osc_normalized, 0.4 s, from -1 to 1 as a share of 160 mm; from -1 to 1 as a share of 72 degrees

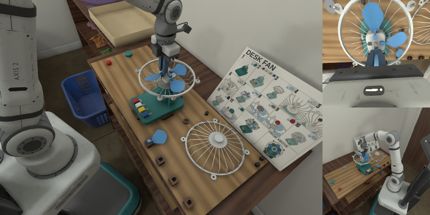R 523 -141 227, -1 0 -100, -34 -94 0, 11. Base. Camera 54 -438 674, 53 34 -78, 57 -82 3

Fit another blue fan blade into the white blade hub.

[0.004, 0.000, -0.050, 0.015, 0.002, -0.013, 1.00, 0.000, 0.000, 0.000]
